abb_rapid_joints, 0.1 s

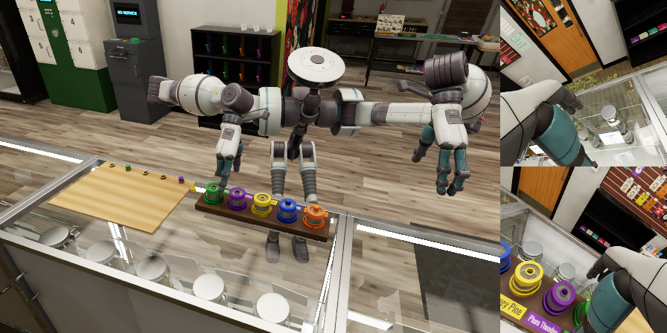R joints -5 111 64 123 78 -85 69, 662 -350 123, 3 -2 -100, 94 -33 3, 74, tips 22 -5 153, 22 126 154, 8 54 93. L joints 146 39 -73 87 76 -95 46, 832 173 264, 0 0 -100, -100 0 0, 119, tips 21 14 152, 30 -130 154, 6 -130 154. Torso joints 282. Base. Camera 1462 -301 678, -84 2 -54, 1 100 2
T_ROB_R: MoveAbsJ [-4.8,111.1,63.9,122.5,78.0,-85.4,69.4], vmax, fine, tool0;
T_ROB_R: g_MoveTo 74.3;
T_ROB_R: Set_thumb [21.5,-4.7,153.2];
T_ROB_R: Set_index [21.5,125.7,154.0];
T_ROB_R: Set_middle [8.3,54.4,93.1];
T_ROB_L: MoveAbsJ [145.8,38.7,-73.2,86.7,76.3,-94.9,45.5], vmax, fine, tool0;
T_ROB_L: g_MoveTo 119.0;
T_ROB_L: Set_thumb [21.5,13.6,151.9];
T_ROB_L: Set_index [29.9,-129.6,153.6];
T_ROB_L: Set_middle [5.8,-130.1,154.5];
Set_torso [282.4];
Set_base [0.0,0.0,0.0];

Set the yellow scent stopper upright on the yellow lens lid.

T_ROB_R: MoveAbsJ [-2.3,108.6,62.2,123.6,76.6,-90.4,64.1], vmax, fine, tool0;
T_ROB_R: g_MoveTo 59.5;
T_ROB_R: Set_thumb [21.5,6.8,153.2];
T_ROB_R: Set_index [21.5,114.4,154.6];
T_ROB_R: Set_middle [8.6,54.0,93.2];
Set_base [-0.1,0.0,0.0];
